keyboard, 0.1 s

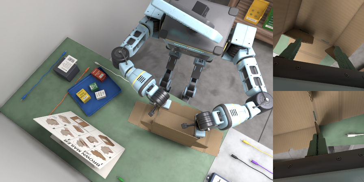R 85 1144 418, 6 98 17, -92 0 38, 2. L 273 1147 272, 1 100 4, 15 -4 99, 86. Base. Camera 1232, -4 91 41, 100 5 0

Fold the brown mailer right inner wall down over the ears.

R> a4 f5 s9 x2
